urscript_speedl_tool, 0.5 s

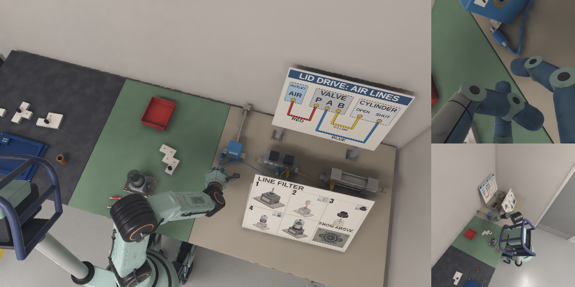R 6 1338 441, 10 67 74, -9 75 -66, 26, tips 0 28 102, 15 9 147, -15 9 146. Base. Camera 1408, 0 92 38, 100 0 0

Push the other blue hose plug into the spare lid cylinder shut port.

speedl(in_tool([-0.004, -0.008, 0.020, 0.01, 0.00, 0.00]), a=5)
rq_move(209)
set_thumb([0.000, 0.000, 0.000])
set_index([0.000, 0.000, 0.000])
set_middle([0.000, 0.000, 0.000])
set_base([0.000, 0.000, 0.000])
